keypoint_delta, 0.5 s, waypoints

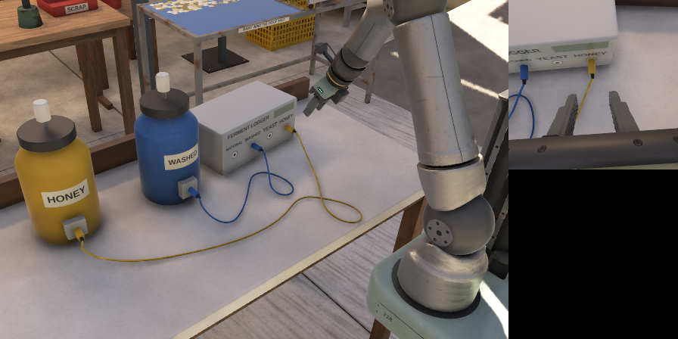R 183 640 1193, -36 87 34, 69 0 73, 40. Base. Camera 786, 2 58 81, 100 -3 0

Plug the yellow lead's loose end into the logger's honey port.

R544439458500500500500501500 B501500500
